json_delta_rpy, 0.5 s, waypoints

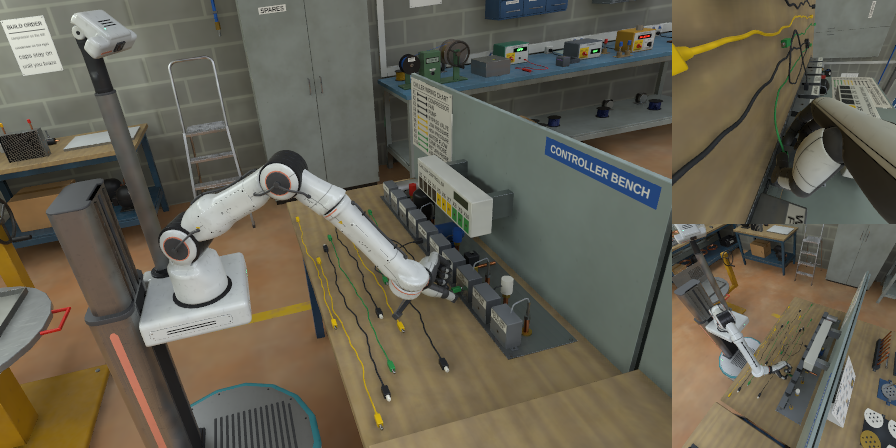R 788 -112 28, 77 -1 -64, 1 100 0, 5, tips 25 48 154, 26 86 156, 9 62 105, -14 57 94, -31 56 83. Base. Camera 278 -1170 912, 15 87 -47, 97 -22 -11

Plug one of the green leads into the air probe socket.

{"arm": {"position": {"x": 0.2, "y": -0.1, "z": 0.1}, "grip": 0.00, "thumb": {"thumb_x": 0.0, "thumb_y": 6.6, "thumb_z": 0.0}, "index": {"index_x": 1.1, "index_y": -8.4, "index_z": 0.2}, "middle": {"middle_x": 0.0, "middle_y": 0.0, "middle_z": 0.9}, "ring": {"ring_x": 0.0, "ring_y": 0.2, "ring_z": -0.1}, "little": {"little_x": 0.9, "little_y": -0.9, "little_z": 1.7}}, "base": {"forward": 0.1, "left": 0.0, "turn_left": 0.0}}
